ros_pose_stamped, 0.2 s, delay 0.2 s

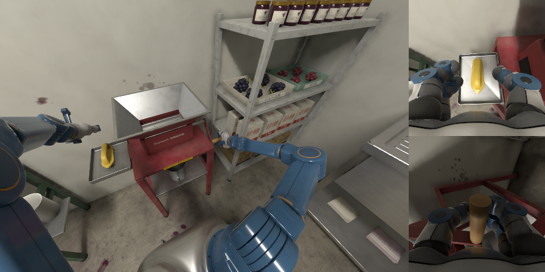R 572 -419 675, 83 12 -54, -55 0 -84, 14, tips 0 -18 115, 15 18 117, -15 19 118. L 669 237 941, 72 0 -69, 0 -100 -1, 48, tips 0 36 116, 15 -35 117, -15 -35 117. Camera 52 -37 1361, 62 -32 -72, -46 -89 0
right_pose: {position: {x: 0.5715, y: -0.4190, z: 0.6753}, orientation: {x: -0.640, y: 0.601, z: -0.299, w: 0.373}}
right_gripper: {position: 0.0138}
right_thumb: {thumb_x: 0.0000, thumb_y: -0.0179, thumb_z: 0.1154}
right_index: {index_x: 0.0153, index_y: 0.0175, index_z: 0.1174}
right_middle: {middle_x: -0.0151, middle_y: 0.0194, middle_z: 0.1183}
left_pose: {position: {x: 0.6690, y: 0.2367, z: 0.9407}, orientation: {x: -0.920, y: 0.002, z: -0.393, w: 0.002}}
left_gripper: {position: 0.0482}
left_thumb: {thumb_x: 0.0000, thumb_y: 0.0358, thumb_z: 0.1157}
left_index: {index_x: 0.0151, index_y: -0.0350, index_z: 0.1172}
left_middle: {middle_x: -0.0152, middle_y: -0.0348, middle_z: 0.1171}

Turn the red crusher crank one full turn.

right_pose: {position: {x: 0.5291, y: -0.4178, z: 0.7544}, orientation: {x: -0.662, y: 0.615, z: -0.249, w: 0.349}}
right_gripper: {position: 0.0114}
right_thumb: {thumb_x: 0.0000, thumb_y: -0.0179, thumb_z: 0.1164}
right_index: {index_x: 0.0153, index_y: 0.0174, index_z: 0.1171}
right_middle: {middle_x: -0.0151, middle_y: 0.0148, middle_z: 0.1166}
left_pose: {position: {x: 0.6689, y: 0.2370, z: 0.9407}, orientation: {x: -0.920, y: 0.002, z: -0.393, w: 0.002}}
left_gripper: {position: 0.0486}
left_thumb: {thumb_x: 0.0000, thumb_y: 0.0361, thumb_z: 0.1158}
left_index: {index_x: 0.0151, index_y: -0.0352, index_z: 0.1172}
left_middle: {middle_x: -0.0151, middle_y: -0.0351, middle_z: 0.1171}
